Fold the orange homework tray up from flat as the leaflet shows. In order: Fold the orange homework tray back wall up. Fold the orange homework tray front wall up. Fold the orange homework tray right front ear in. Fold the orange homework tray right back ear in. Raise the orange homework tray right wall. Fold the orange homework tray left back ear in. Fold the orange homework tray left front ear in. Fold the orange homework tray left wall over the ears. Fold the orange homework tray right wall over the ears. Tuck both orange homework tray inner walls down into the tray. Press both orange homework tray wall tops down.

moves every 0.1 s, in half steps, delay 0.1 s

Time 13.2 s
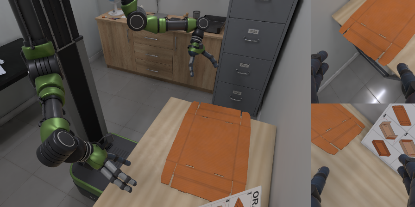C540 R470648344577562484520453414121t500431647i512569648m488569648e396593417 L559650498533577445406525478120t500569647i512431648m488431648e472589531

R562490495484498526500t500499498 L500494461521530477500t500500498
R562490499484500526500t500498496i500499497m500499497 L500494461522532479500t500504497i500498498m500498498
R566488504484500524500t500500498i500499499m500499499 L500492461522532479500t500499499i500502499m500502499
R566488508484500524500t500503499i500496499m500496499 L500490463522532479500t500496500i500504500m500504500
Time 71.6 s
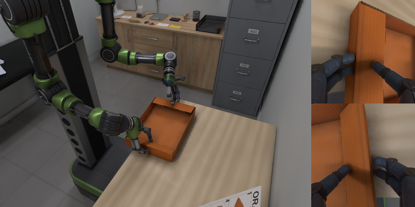C540 R481686402541591492454513412042t500468647i512528646m488527647e379634440 L517682471519583447458458420031t500524645i512477646m488475646e430634532

Rt500505499 L496530495542500477500m500501500
Rt500505499 L499526496533500480500t500500501
L497518499523500487500i500499500
Rt500505499 Lt500503501i500496500m500496500
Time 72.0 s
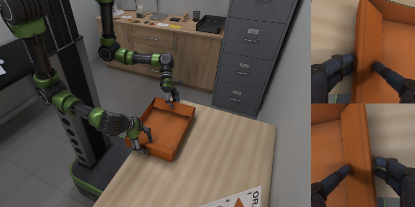C540 R481686402541591492454513412041t500470646i512528646m488527647e379634440 L517686470529590467454482413032t500526645i512477647m488477646e428634535

Rt500505499
Rt500506499 Lt500503501
Lt500502501
Rt500504499i500501500m500502500 L500506500t500503501i500498500m500498500
